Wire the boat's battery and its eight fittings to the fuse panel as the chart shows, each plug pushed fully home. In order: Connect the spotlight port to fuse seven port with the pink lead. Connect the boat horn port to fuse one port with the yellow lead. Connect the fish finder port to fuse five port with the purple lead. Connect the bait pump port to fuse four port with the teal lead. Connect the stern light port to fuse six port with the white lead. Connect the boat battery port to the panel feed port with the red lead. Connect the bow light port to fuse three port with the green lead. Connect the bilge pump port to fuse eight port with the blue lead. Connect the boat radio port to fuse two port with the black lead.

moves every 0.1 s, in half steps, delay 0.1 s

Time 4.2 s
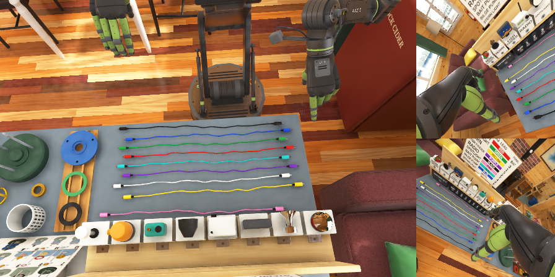C568 R447622371500600501506501400096t515488623i521606624m504606625r487607622l472604602e399590455 L565663343516599497495504600072t515512623i515395624m506456574r490460566l478461560e615643410

L567596508500498474500e513588531
L570598516500498472500e515586539
L570590526502498472500e516576545
L569584534503498470500e514572549
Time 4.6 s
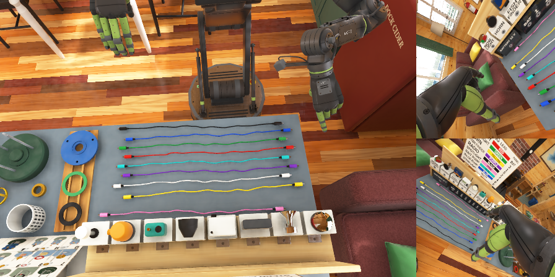C568 R447622371500600501506501400096t515488623i521606624m504606625r487607622l472604602e399590455 L581684344535594498494505600072t515512623i515395624m506456574r490460566l478461560e619662417

L568576541503498470500e514564551
L564568543504498472500e512558553
L558558543504500472500e510550553
L552548544504500474500e510540549
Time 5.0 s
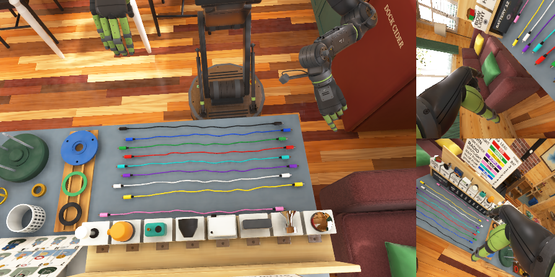C568 R447622371500600501506501400096t515488623i521606624m504606625r487607622l472604602e399590455 L596701352554584501494503600072t515512623i515395624m506456574r490460566l478461560e622676429

L546540540504500476500e508532544
L537530537504498480500e505526538
L529520530503498484500e504518530
L520512522503500488500e504512520
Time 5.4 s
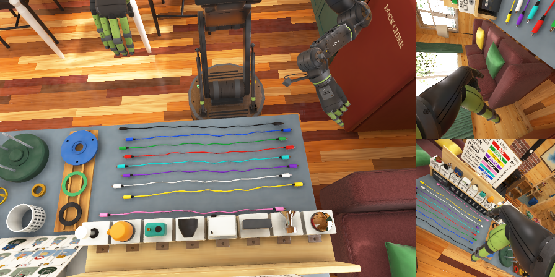C568 R447622371500600501506501400096t515488623i521606624m504606625r487607622l472604602e399589455 L607710361569573504494501600072t515512623i515395624m506456574r490460566l478461560e624684439

L511508515e503508512
Le500504504
L502498502500500498500
hold
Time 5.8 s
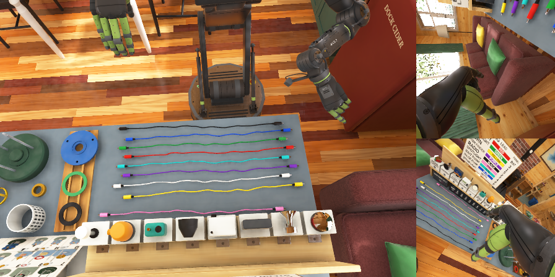C568 R447622371500600501506501400096t515488623i521606624m504606625r487607622l472604602e399590455 L610712364573569505494500600072t515512623i515395624m506456574r490460566l478461560e625685442

hold
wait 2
L500498504
L500496504
hold
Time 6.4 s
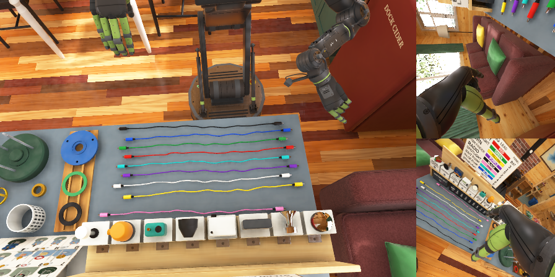C568 R447622371500600501506501400096t515488623i521606624m504606625r487607622l472604602e399590455 L610712364573568504494500600072t515512623i515395624m506456574r490460566l478461560e625685442

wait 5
Rm500499500
Ri498500500m500488501r500494501l500499500
Ri496500500m500457488r500467498l502482507
Ri495500500m502442464r502438474l505451500
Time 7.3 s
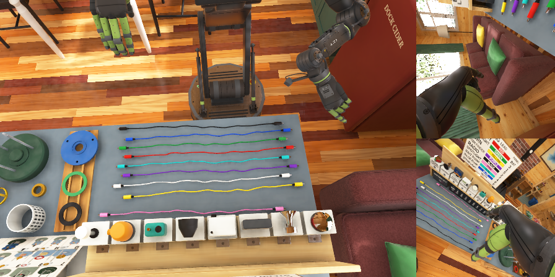C568 R447622371500600501506501400096t515488623i521606624m504603626r487605622l472604602e399590455 L610712364573568505494500600072t515512623i515395624m506456574r490460566l478461560e625685442

Rm502457455r502445453l507438474
Ri498500500m502481466r503470452l505457455
Rl503485459
Rm500498493l500500480
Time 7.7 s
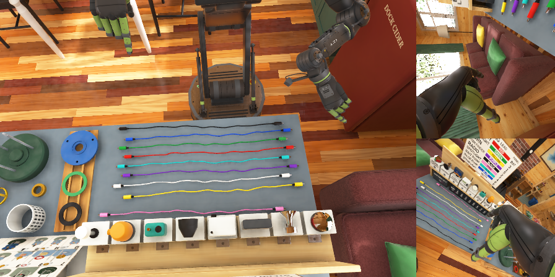C568 R447622371500600501506501400072t515488623i516604624m506545582r490540579l478539580e399590455 L610712364573568505494500600072t515512623i515395624m506456574r490460566l478461560e625685442

Rm500499495
Rr500500498l500500498
Rm500500499
Rr500500498
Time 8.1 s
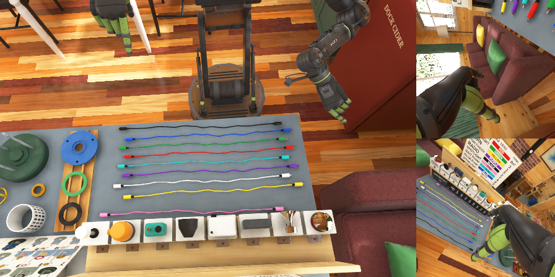C568 R447622371500600501506501400072t515488623i515605624m506543574r490539569l478539560e399590455 L610712364573568505494500600072t515512623i515395624m506456574r490460566l478461560e625685442

hold
Rr500501499
R494500502r500501499
R482504503498500502500
R468508505499500506500r500500499
R456514504501500508500
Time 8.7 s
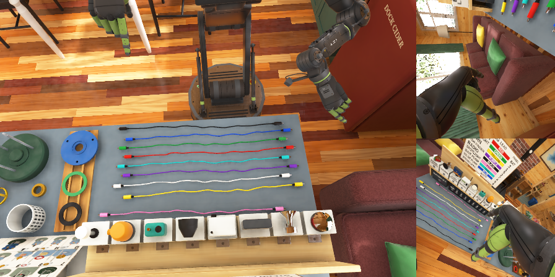C568 R445623371499600500506500400072t515488623i515606624m506543575r490540567l478539560e398591456 L610712364573568505494500600072t515512623i515395624m506456574r490460566l478461560e625685442

R444520505501502508500e474534506
R434528505501502510500e469546509
R426536508501500512500e467554511
R423544510503498514500e467560511
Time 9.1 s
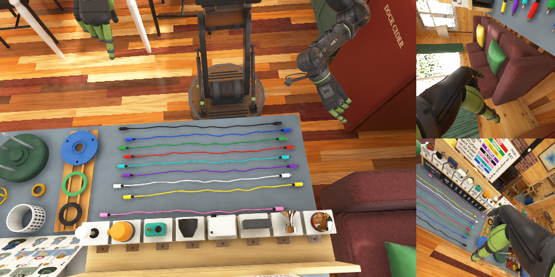C568 R433627372493600501505501400072t515488623i515606624m506543575r490540566l478539560e393598457 L610712364573568505494500600072t515512623i515395624m506456574r490460566l478461560e625685442

R421554513503498516500
R423564512505498516500
R427572514507496515500
R435582513509492517500
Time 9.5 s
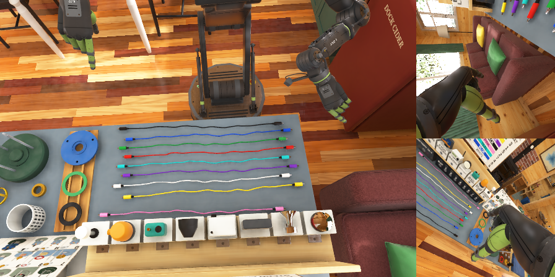C568 R415639374483598503506504400072t515488623i515606624m506543575r490540566l478539560e386614460 L610712364573568504494500600072t515512623i515395624m506456574r490460566l478461560e625685442

R447590512512490519500
R461594509514488519500
R476594506513484517500e500602482
R492594505513482517500e508610479
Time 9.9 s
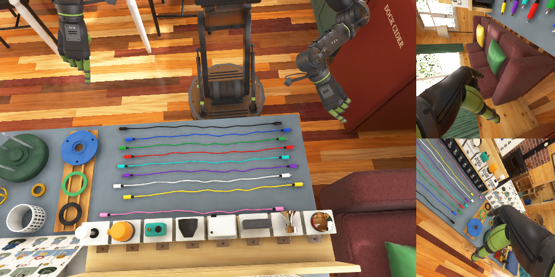C568 R402659376470595509512514402072t515488623i515606624m506543575r490540566l478539560e382636459 L610712364573568505494500600072t515512623i515395624m506456574r490460566l478461560e625685442

R508594497511482517500e520608470
R517600489511490517500e529602463
R524606478509506515500e537594459
R532608469505516516500e542584454
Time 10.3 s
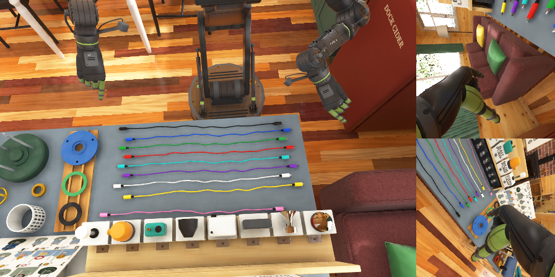C568 R401681375457589514521525405072t515488623i515606624m506543575r490540566l478539560e386660453 L610712364573568505494500600072t515512623i515395624m506456574r490460566l478461560e625685442

R543598466501516518500e546574454
R557584467498512520500e550566454
R568568468492508521500e554560453
R576552468488504519500e554552455
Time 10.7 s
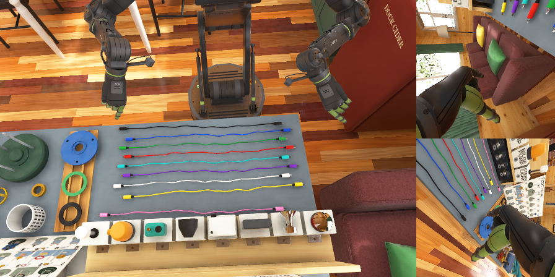C568 R410703368448583521507529405072t515488623i515606624m506543575r490540566l478539560e396677442 L610712364573568505494500600072t515512623i515395624m506456574r490460566l478461560e625685442

R580540469486502519500e556544455
R580526471484500519500e557536459
R580516475483498517500e553530463
R576506478481496514500e549522466
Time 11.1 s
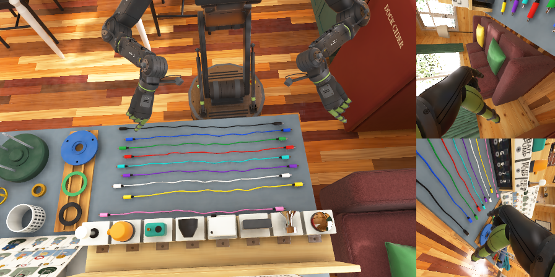C568 R427713361437576514502520402072t515488623i515606624m506543575r490540566l478539560e409687433 L610712364573568505494500600072t515512623i515395624m506456574r490460566l478461560e625685442

R571500480481494512500e544518470
R563496487483494509500e538514475
R551492490487496507500
R540492493489496507500
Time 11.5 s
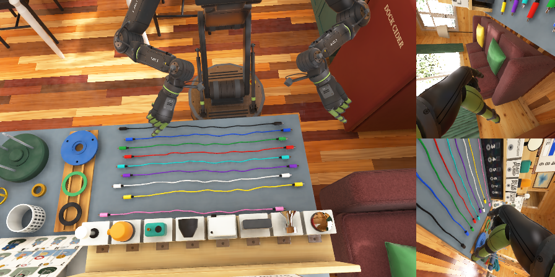C568 R442713356429571502504507400072t515488623i515606624m506543575r490540566l478539560e418691426 L610712364573568505494500600072t515512623i515395624m506456574r490460566l478461560e625685442

R530494496490496505500
R516496499
hold
hold
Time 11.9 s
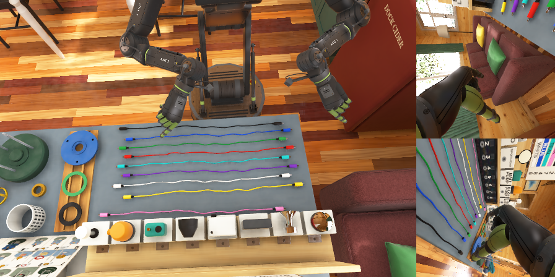C568 R449712354427568496506500400072t515488623i515606624m506543575r490540566l478539560e423692424 L610712364573568505494500600072t515512623i515395624m506456574r490460566l478461560e625685442

hold
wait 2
R498496504
hold
hold
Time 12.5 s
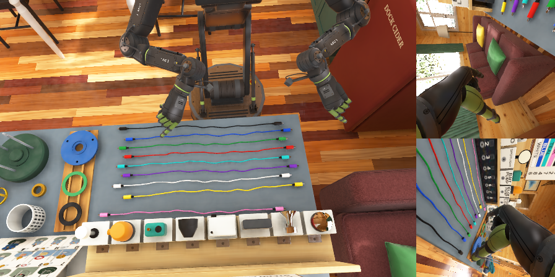C568 R449712354427568496506500400072t515488623i515606624m506543575r490540566l478539560e423692424 L610712364573568505494500600072t515512623i515395624m506456574r490460566l478461560e625685442

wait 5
B503497500
B510491499
B519483499
B527475499
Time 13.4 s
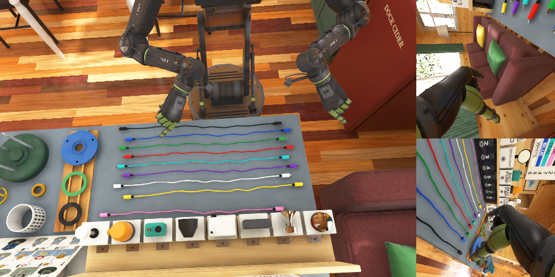C568 R448711353427568496506500400072t515488623i515606624m506543575r490540566l478539560e421692422 L609712363573568504494500600072t515512623i515395624m506456574r490460566l478461560e624685440

B534468498
B540463497
B544459497
B546458498
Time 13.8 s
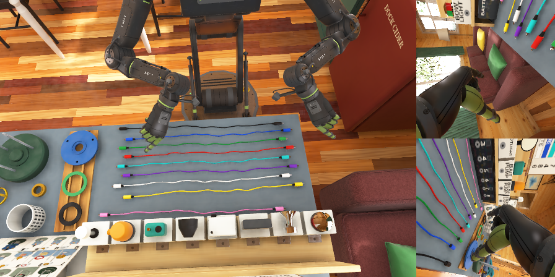C568 R434712338427568496505500400072t515488623i515606624m506543575r490540566l478539560e408692408 L595712347573568504495500600072t515512623i515395624m506456574r490460566l478461560e611685424

B547457498
B546458497
B542461497
B538465498
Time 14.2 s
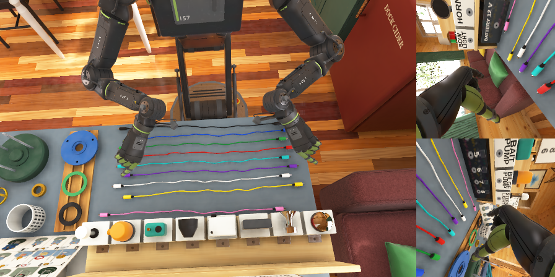C568 R416712317427568497505500400072t515488623i515606624m506543575r490540566l478539560e390692387 L577712324573568504495500600072t515512623i515395624m506456574r490460566l478461560e593685402

B532470498
B524477498
B516485499
B508494500
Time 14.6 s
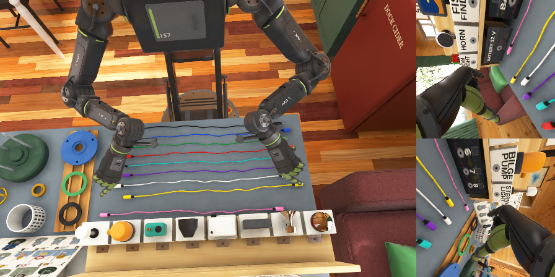C568 R401712302427569498504501400072t515488623i515606624m506543575r490540566l478539560e377692373 L563712308573568503496500600072t515512623i515395624m506456574r490460566l478461560e580685387

hold
hold
hold
hold
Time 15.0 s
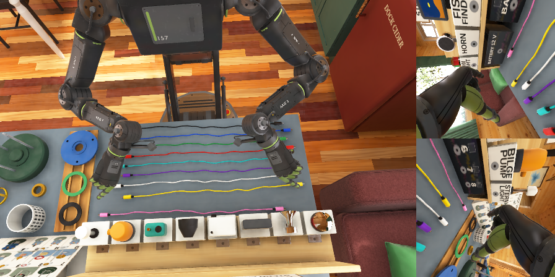C568 R401712301427568497504500400072t515488623i515606624m506543575r490540566l478539560e376692371 L563712307573568503496500600072t515512623i515395624m506456574r490460566l478461560e579685385

hold
hold
hold
hold
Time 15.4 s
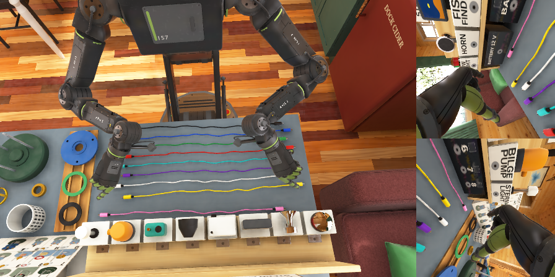C568 R401712300427568498504501400072t515488623i515606624m506543575r490540566l478539560e376692371 L562712307573568503496500600072t515512623i515395624m506456574r490460566l478461560e579685384

hold
hold
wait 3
E504502
E518508
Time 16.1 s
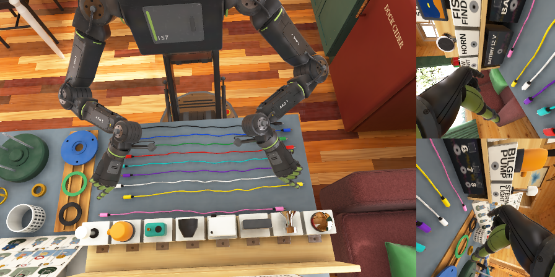C568 R401712300427568497504500400072t515488623i515606624m506543575r490540566l478539560e376692371 L562712307573568503496500600072t515512623i515395624m506456574r490460566l478461560e579685384

E531515
E533516
hold
hold
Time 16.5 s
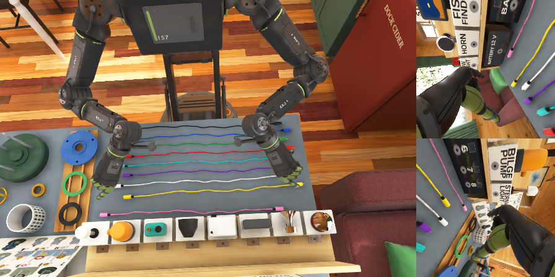C568 R401712300427568497504500400072t515488623i515606624m506543575r490540566l478539560e376692371 L562712307573568503496500600072t515512623i515395624m506456574r490460566l478461560e579685384

hold
hold
hold
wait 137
R498498504t500505501i500495501 L496498504t500495502i500510502
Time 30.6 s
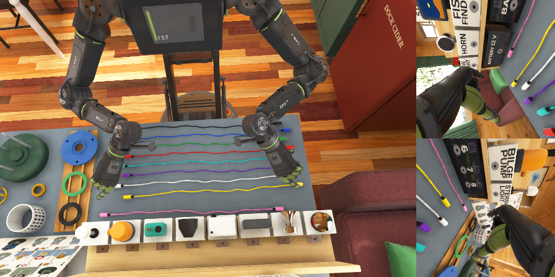C568 R401712300427568497504500400072t515488623i515606624m506543575r490540566l478539560e376692371 L562712307573568503496500600072t515512623i515395624m506456574r490460566l478461560e579685384

R496498508t500512501i500489501 L492498508500502500500t500488502i500517502
R492498512t500513501i500486501 L488498512498504500500t500489501i500516501
R490500514t500513500i500486500 L486498514498506500500t500488500i500511500
R490502512498498500500t500512500i500487500 L484500509500506500500t500491500i500511500
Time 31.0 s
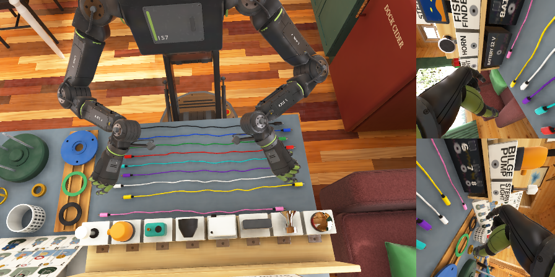C568 R400712302427568497504500400053t515500624i515592625m506543575r490540566l478539560e375692372 L560712308573568501498501600052t515501625i515412626m506456574r490460566l478461560e579686385

R490504504t500513500i500487500 L482502503498506500500t500489500i500512500
R490508494t500513500i500487500 L484506493498506500500t500489500i500511500
R490510486498500500500t500511500i500488500 L486508486498506500500t500490500i500511500
R493512480498498500500t500509500i500490500 L489510480498506502500t500491500i500506500
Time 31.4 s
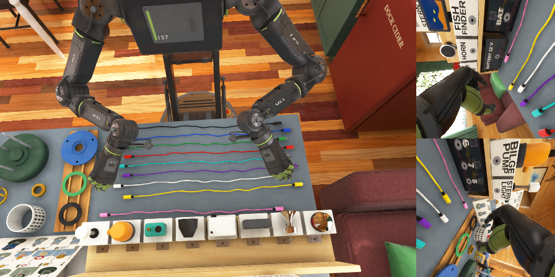C568 R397714302427568496505499400029t515516624i516576625m506543575r490540566l478539560e373692373 L557713308573568497503501600032t515488625i515425626m506456574r490460566l478461560e578687385

R495512478498498500500t500509500i500496500 L489510480498508502500t500491500i500505500
R495510478t500498500 L489510480498508500500t500494500i500502500
R493510478498498500500t501508498i501489498m500500498r500501499l501500499 L489508480498506500500t500492498i501512497m500500499r500500499l501499498
R493512478t500503500i499498500m501500500r500501500l501500500 L489510478498506500500t500496500i500501500m501500500r500501500l501500499
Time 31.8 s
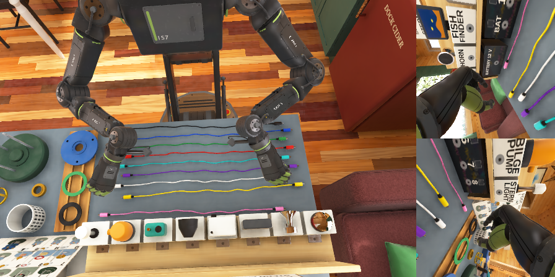C568 R396717296427568495506498400020t515522624i516569625m506543574r490540566l478539560e373692373 L554716302573568492508503600020t515478625i515431626m506456574r490460566l478461560e576688384

R495512480t501512498i501491498m500500499r500500499l501500499 L491510478498508500500t501492498i501508498m500500499r500500499l500500499
R497512480498498500500t499500501i499504501m500500501r500500501l500500501 L493512480498508500500t501484496i502513496m500500497r500500497l500500498
R497514480 L495514480498506502500t499501500i499497500m500500501r500500501l500500501
R497516480496500500500 L495516480498506502500t499506502i498491502l500500501
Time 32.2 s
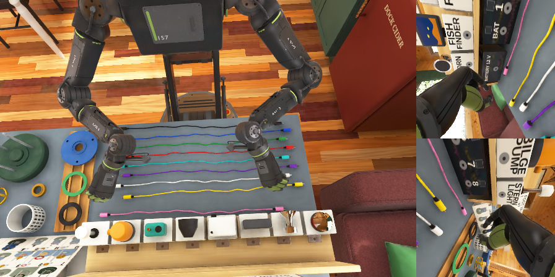C568 R395720291427568493507498400010t515529624i516564625m506543574r490540566l479539560e374692372 L552719297572568488513504599000t516466622i517444622m506457572r490460564l479461558e574688382

R499518482 L497516480498508500500m500500502r500500502
R501518482498498500500t500499500r500500499 L499518480498508500500
R501518482 L499518478498506500500
R499518484 L499518478498506500500
